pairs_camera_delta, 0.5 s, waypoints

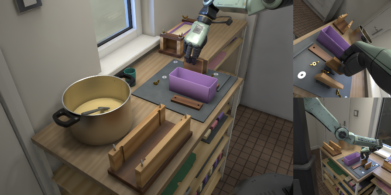R 215 -173 1226, -7 74 66, -58 51 -63, 6, tips 19 42 149, 30 68 150, 7 67 150, -14 52 68. Base. Camera 703, -4 -80 -60

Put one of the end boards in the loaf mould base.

position x=-20 y=-48 z=-93 rotation rx=-0.1 ry=+0.1 rz=+0.0 grip=-6 thumb thumb_x=+4 thumb_y=+29 thumb_z=-12 index index_x=-2 index_y=-13 index_z=-5 middle middle_x=+0 middle_y=-14 middle_z=-7 ring ring_x=+0 ring_y=+0 ring_z=+0 | base forward=+0 left=+0 turn_left=+0.0
